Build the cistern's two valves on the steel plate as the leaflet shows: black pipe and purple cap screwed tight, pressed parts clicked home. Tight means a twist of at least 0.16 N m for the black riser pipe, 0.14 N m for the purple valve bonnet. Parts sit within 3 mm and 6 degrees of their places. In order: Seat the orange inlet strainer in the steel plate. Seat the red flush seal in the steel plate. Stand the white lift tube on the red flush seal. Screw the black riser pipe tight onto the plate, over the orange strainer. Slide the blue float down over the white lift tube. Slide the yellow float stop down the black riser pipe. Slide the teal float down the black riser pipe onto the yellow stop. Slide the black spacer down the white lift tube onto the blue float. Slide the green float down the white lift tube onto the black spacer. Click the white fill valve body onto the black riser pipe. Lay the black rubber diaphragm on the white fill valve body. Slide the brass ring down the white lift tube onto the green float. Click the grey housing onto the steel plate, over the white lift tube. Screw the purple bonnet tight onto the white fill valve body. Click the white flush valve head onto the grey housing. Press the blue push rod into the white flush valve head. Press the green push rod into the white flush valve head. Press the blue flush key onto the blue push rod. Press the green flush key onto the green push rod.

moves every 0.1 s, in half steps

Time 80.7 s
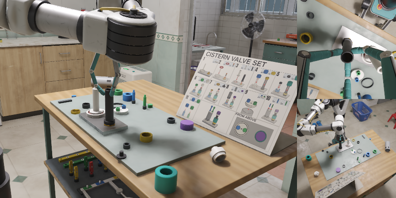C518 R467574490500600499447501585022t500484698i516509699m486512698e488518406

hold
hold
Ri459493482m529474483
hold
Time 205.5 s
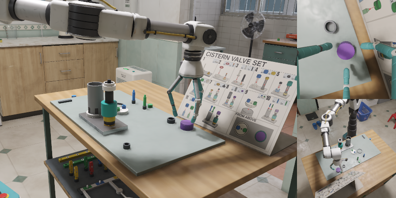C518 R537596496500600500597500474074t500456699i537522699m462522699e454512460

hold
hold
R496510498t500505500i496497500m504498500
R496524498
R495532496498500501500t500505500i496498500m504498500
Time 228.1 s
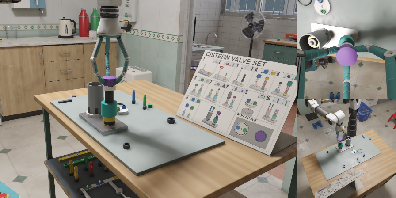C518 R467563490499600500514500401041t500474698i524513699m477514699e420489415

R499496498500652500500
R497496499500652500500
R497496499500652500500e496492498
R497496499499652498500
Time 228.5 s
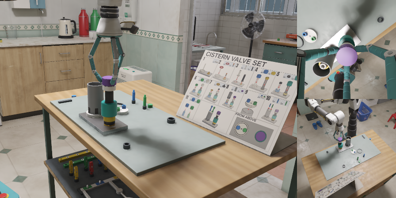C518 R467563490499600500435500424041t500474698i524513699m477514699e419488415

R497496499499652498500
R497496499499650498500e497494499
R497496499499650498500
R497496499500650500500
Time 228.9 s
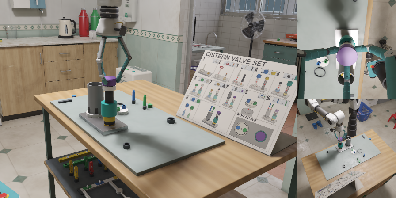C518 R467563490500600500400500497041t500475698i524513699m477515699e419487415

R496496501500652500500i461481484e496492498
R496496501499652498500
R496496501499652498500
R496496501499652498500e498492501
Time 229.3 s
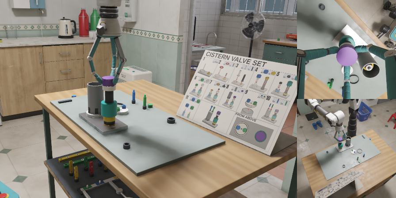C518 R467563490500600500432500573041t500474698i524513699m477515699e419485415

R496496501499652498500
R496496501499652498500
R497496502500652500500
R497496502500626500500e498490501
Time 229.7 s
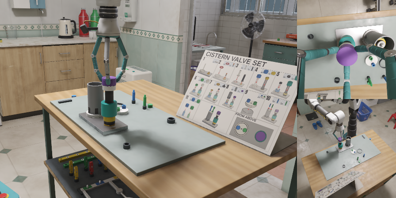C518 R467563490500600500509500600041t500474698i524513699m477514699e419483415

R498496501500582500500
Ri460482484m538478483
hold
hold
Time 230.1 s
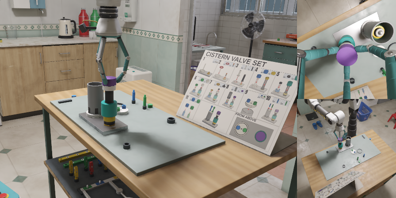C518 R467563490500600500534500594041t500474698i524514699m477514699e419482416

hold
R498496501500494500500t500521494i469486489m530483489
R498496501500482500500t500507498i489495497m510494497
R498496501500442500500t500499500i501500500m499500500
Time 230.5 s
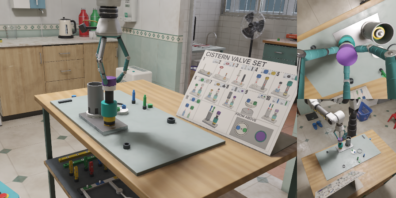C518 R467563490500600500529500596043t500473698i524514699m476515699e419482416

R498496501500400500500t500499500i501500500m499501500e499510496
R498498501500368500500t500499500i501501500m499501500
R496498501500354500500t500499500i501501500m499501500
R496498501500350500500t500496500i504502500m496503500e499514496
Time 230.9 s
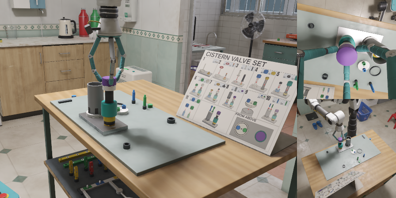C518 R467563490500600500460500592048t500471699i527516699m474516700e419483415

R496498501500348500500t500495500m496502500
R498498501502348499500t500496501
R498498501500348500500e501512497
R498498501500348500500
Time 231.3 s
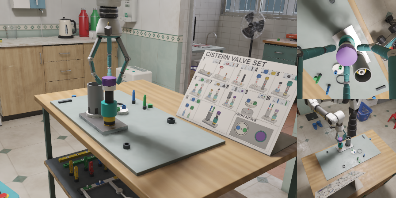C518 R467563490500600500405500531056t500466699i530517699m470518700e419485415

R496496501500348500500
R496496501500348500500e501512497
R496496501500348500500
R498498501500348500500
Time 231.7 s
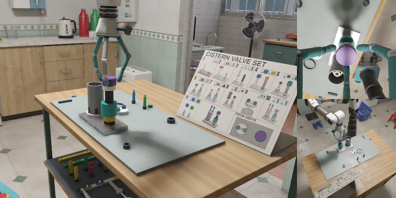C518 R467563490500600500414500449056t500466700i530517699m470518700e419487415

R498498501500348500500e502510499
R497498499500348500500
R497496499500354500500
R497496499500394500500
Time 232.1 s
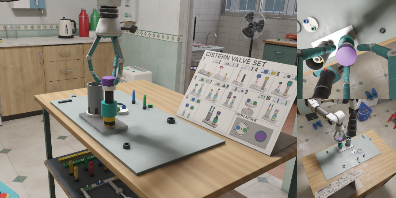C518 R467563490500600500479500402056t500466700i530517699m470518700e420488415

R498498501500440500500
hold
hold
hold
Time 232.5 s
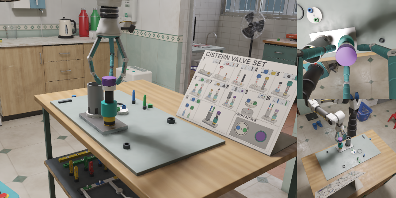C518 R467563490499600500496500400056t500466700i530517699m470518700e420488415

R496496501
R496496501500504500500t500505500i496498500m504497500
R497496499500508500500
R497498499500518500500t500505500i496498500m504497500e498504497
R497502499500528500500t500505500i496498500m504498500
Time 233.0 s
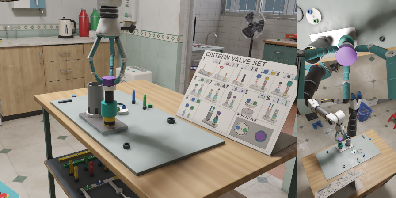C518 R467563490499600500491500400046t500471700i526515699m475515700e420488415

R497504499500550500500t500501500i496498500m504498500
R497506499500578500500t500502500i499499500m502499500
R497506499500600500500t500513496i485491495m515491495e495496496
R497502499500614500500t500525492i472484489m528482489
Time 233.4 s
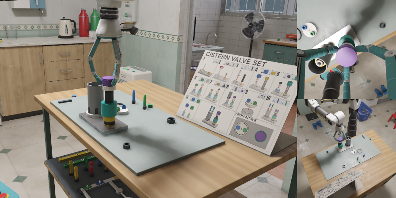C518 R467564490499600500450500413042t500472699i524514699m477514699e420488415

R497500499499618498500t500532488i463479484m537477483
R497500499499620498500t500531489e496494498
R497500499500608500500t500530490i464478485
R497498499500588500500i464477484
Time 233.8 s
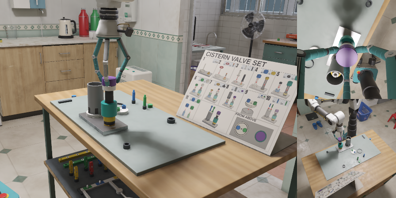C518 R467565490500600500408500460041t500474698i523515699m477514699e419487415

R497498499500568500500t500529490
R497498499500556500500
R494498499500552500500e499504498
R496498498500550500500
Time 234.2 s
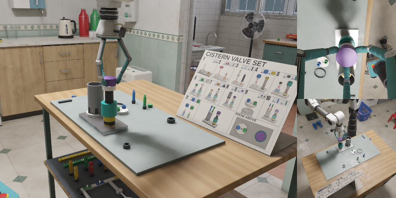C518 R467565490500600501400500492041t500474698i523515698m477514699e419486415

R496498501500550500500
R496498501500548500500
R496498501500548500500i465476485
R496498501500548500500
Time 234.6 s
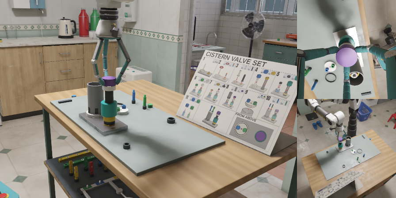C518 R467565490500600501402500519041t500474698i523514699m477514699e419486415

R496498501500550500500
R497498499500550500500
R497498499500550500500
R497498499500550500500
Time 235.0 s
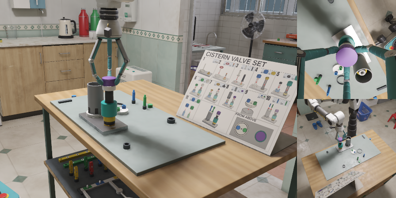C518 R467565490500600501411499546041t500474698i523514699m477514699e419485415

R496498501499550498500e499502498
R496498501499550498500
R496498501500550500500
R496498501500550500500
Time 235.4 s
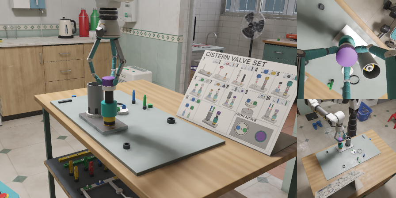C518 R467565490500600500427500569041t500473698i523514699m477514699e419485415

R496498501500550500500
R496498501500548500500i464477484m535476484
R496498501500548500500
R496498501500550500500
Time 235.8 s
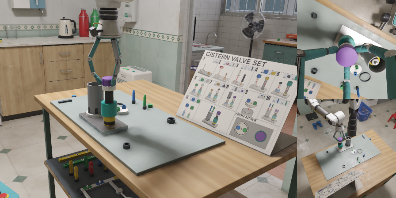C518 R467565490500600500448500586041t500473698i524513699m478514699e419484415

R496498501500544500500
R496498501500536500500e499504498
R497496499500492500500
Ri462479484m533475485
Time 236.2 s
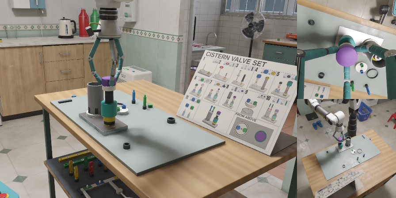C518 R467565490500600500459500591041t500473698i524514699m478513699e419484415

hold
hold
R498498501i466476484m536478484
R498498501500502500500
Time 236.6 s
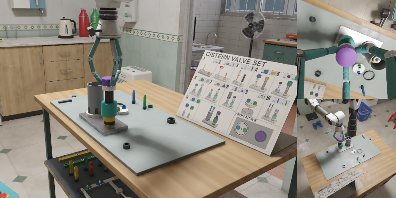C518 R467565490500600500454500589041t500473698i522515699m476512699e419484415

R498498501500514500500
R498498501500526500500
R498500501500536500500
R497502499500538500500
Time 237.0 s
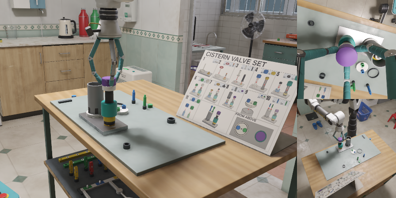C518 R467565490500600500467500594041t500473698i525513699m479514698e419484415

R496504501500540500500
R496504501500536500500t500530491i463479484m533475485
R496504501500526500500
hold
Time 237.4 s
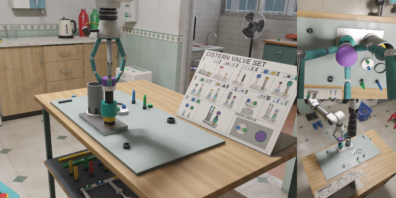C518 R467565490500600500484500599041t500473698i525511698m479515698e419483415

Ri461482484m531472485
hold
hold
Ri461482484m530471485
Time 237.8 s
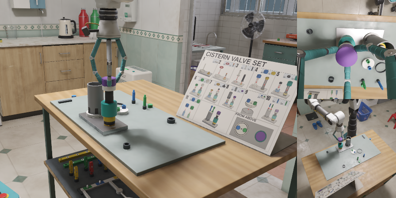C518 R467565490500600500485500599041t500473698i525511698m479515698e419483415

Rt500520495i474488492m521482492
R498498501t500505499i494497499m505495499
R498496501t500499500i501500500m500501500
R498494501t500499500i501500500m499501500
Rt500499500i501501500m499500500
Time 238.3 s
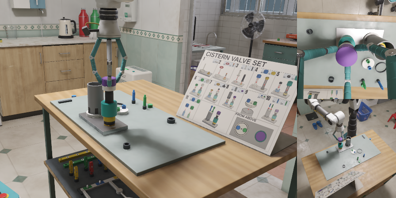C518 R467565490500600500486500599046t500470699i527512699m477517699e419483415

R498492501t500498500i501501500m498500500
R497484499t500493500i505504500m492503500
R497466499t500487500i510508500m487505500
R498450504500496500500t500484500i513510500m484507500
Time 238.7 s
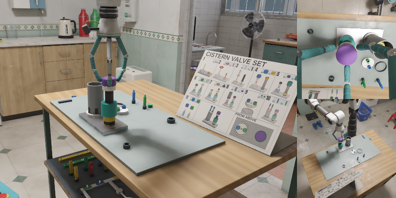C518 R467563490500600500486500599062t500462699i533517699m469519699e419483415

R497440514500482500500t500488501i511508501m488506501
R500442529500464500500
R504462548500436500500i502502500
R508484565500414500500m499500500
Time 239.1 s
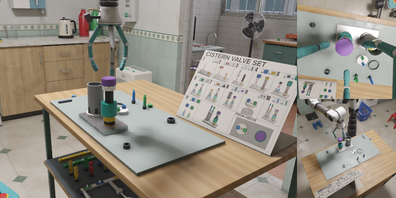C518 R467554494500600500470500595087t500450700i543525700m457525700e421484417

R510506575498400501500e569548548
R511520580498392501500
R510528583500388500500
R510536583500388500500
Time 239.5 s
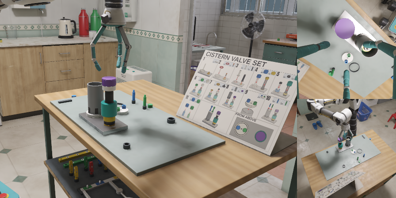C518 R470556506499600500422500563087t500450700i543525699m457525700e433491426

R510544583501388497500
R510556583501388497500
R510570583502388499500
R510588578500392500500
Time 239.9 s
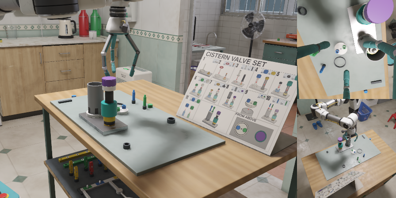C518 R472565520500600500400500505087t500450700i543525699m457525700e442499436

R507610568500406500500
R504624553502424499500
R501618533502452499500
R500600517502472499500
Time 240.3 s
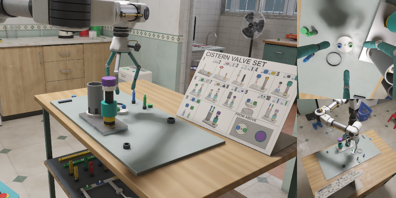C518 R473584529499600499408499460087t500450700i543525699m457525700e447506444

R498572508
R497548502
hold
hold
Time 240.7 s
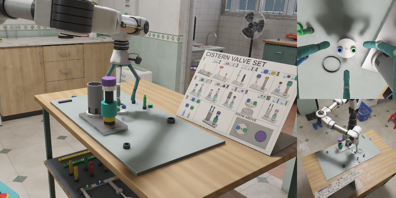C518 R473594530500600500411500455087t500450700i543525699m457525700e448509446

R497500499
R497498499
hold
Rt500501500i499499500m501499500
R497510499t500505500i496497500m504497500
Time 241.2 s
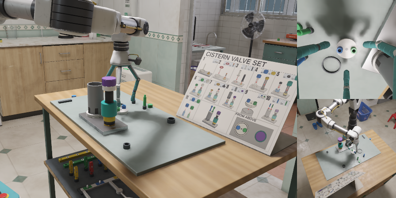C518 R474595530500600500411500455086t500451700i543525699m457525700e448509446

R499528498
R501540497t500505500i496498500m504498500
R501542497t500505500i496498500m505498500
R499534498t500505500i496498500m505498500
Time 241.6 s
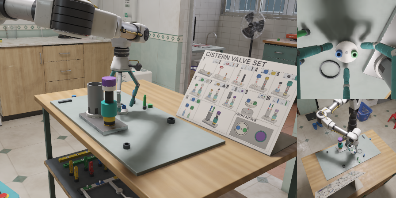C518 R474601530500600500411500455072t500458700i537521699m463521700e448510446

R497526499t500505500i496498500m505497500
R497516499t500505500i496498500m505497500
Rt500505500i496498500m505497500
Rt500506500i496497500m505497500
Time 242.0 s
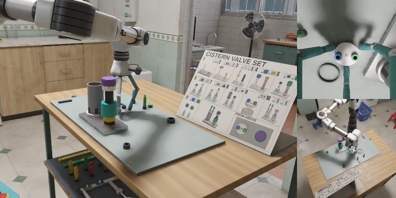C518 R474604530500600500411500455060t500465700i532519700m469518700e448511447

Rt500506500i496497500m505497500
Rt500501500i496497500m501499500
Rt500503499i497498499m504497499
R497490499t500510497i489494497m512492496
R497470499t500517496i482490495m520488494
R497442499t500519495i479488494m523486493
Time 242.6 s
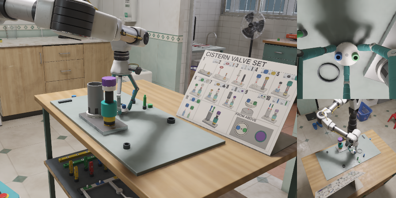C518 R474603530500600500411500455054t500467699i530517699m471518699e448511446

R497404499502498499500t500518496i479488494
R493374497500492500500t500517496
R483354490500478500500m522485493
R471352479500460500500
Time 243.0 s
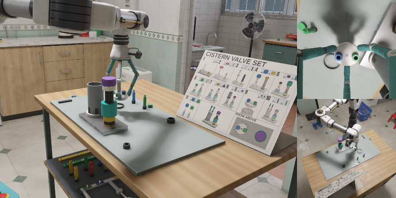C518 R473586529500600501413500452054t500468699i529517699m472518699e447506444

R455368465500436500500
R444392456500416500500
R434422448498400501500
R430446446498394501500e456456443
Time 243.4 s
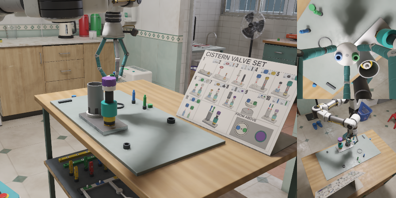C518 R466567523501600501439501421054t500468699i529517699m472518699e442499437

R429464445498392501500e451458442
R431478448500398500500e447466439
R440496454500410500500e450468447
R452510465501428502500e459472460
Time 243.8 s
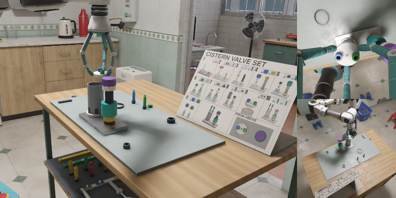C518 R455563515501600501493501400054t500468699i529517699m472518699e435493428

R470522477499454503500
R483524490499476503500
R492518496
Ri479488494m521484493
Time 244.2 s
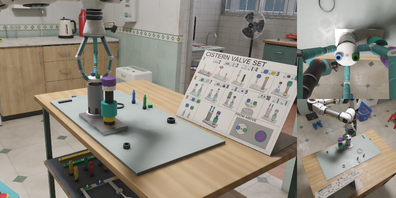C518 R452567512499600501513501401054t500468699i529517699m472518699e432491425

hold
hold
hold
R496500501499500498500
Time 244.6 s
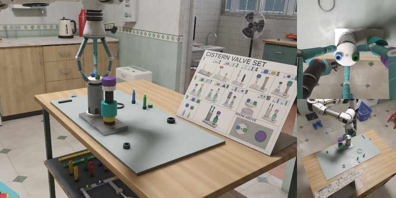C518 R452567511499600501513501401054t500468699i529517699m471517699e432491425

R495504503496500498500
R495508503
R497510502496500498500
R496510501497500499500
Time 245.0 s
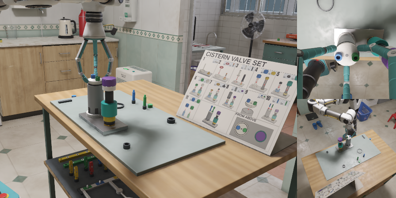C518 R452569512500600499513499401054t500468699i529518699m471517699e433491426

R496510501
R496512501
R497512499
R497508499
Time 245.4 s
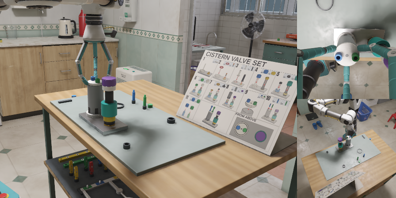C518 R451571512500600498513498401054t500468699i529517699m471517699e433492426

R497498499
hold
hold
Ri480487494m522486493
hold
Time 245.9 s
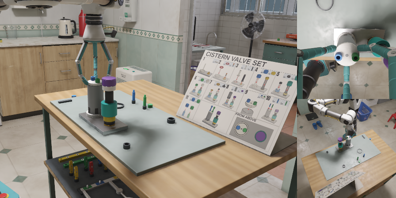C518 R451570512500600498513498401054t500468699i529517699m471517699e433492426

R497498499
hold
R497500499t500526493i468480489m534478487
R497504499t500532490i461476484m541474482
R497508499t500533490i460476484m542473482
R497512499
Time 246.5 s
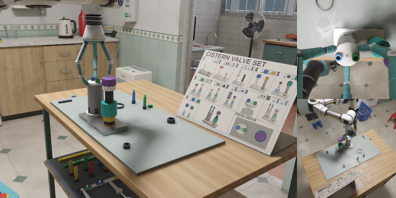C518 R451571512500600498513498401053t500469699i529517699m472518699e433492426

R497516499i460476484
R497520499
R497522499
R497526499t500533489m542474483
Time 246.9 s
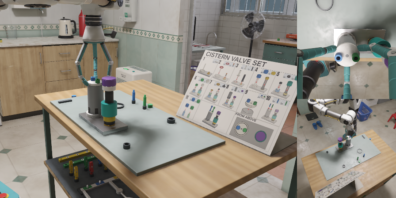C518 R451571512501600499513498401053t500469698i529517698m472518699e433492426

R497528499
R499532498
R499532498
R500498500
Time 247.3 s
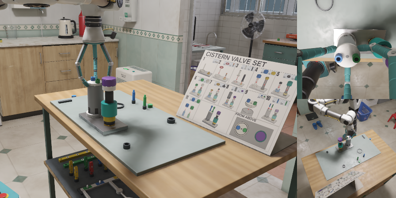C518 R451572512501600499513499401052t500469697i529517698m473519699e433492426

hold
R500500500
hold
hold
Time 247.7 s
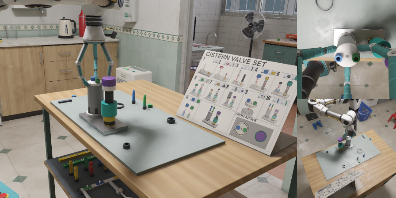C518 R451572512500600498513498401052t500469697i529517698m472519699e433492426

hold
R496496498
R496492498
R496490498
hold
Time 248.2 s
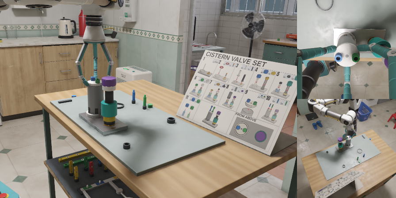C518 R451571512500600498513498401052t500469697i529517698m472519699e433492426

R497492499
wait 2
R497494499t500517496i479488494m522486493
Rt500499500i500500501m501500500
Ri501500500m499500500
R497492499t500499500i501501500m499501500
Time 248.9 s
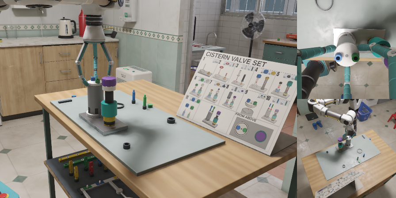C518 R451571512500600498513498401057t500466698i530517699m470519700e433491426

Rt500499500i501501500m499501500
R497488499t500499500i502501500m498501500
R497470499t500492501i506503500m493503500
R498450504500498500500t500491501i506503500m493502500
